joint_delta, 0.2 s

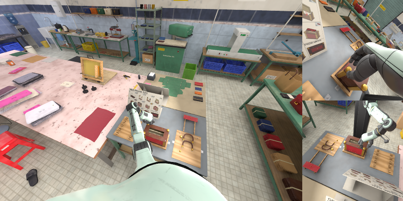R joints -40 29 67 -36 -107 103, 577 265 176, 0 0 -100, 34 -94 0, 31, tips 20 31 149, 31 81 150, 8 81 149, -13 48 80. Torso joints 837. Base. Head 23 46. Camera 104 32 1011, 64 27 -72, 39 -92 0

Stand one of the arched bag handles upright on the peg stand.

R513474568491504423499t500500500i500501500m500500500r500500500 B500500500
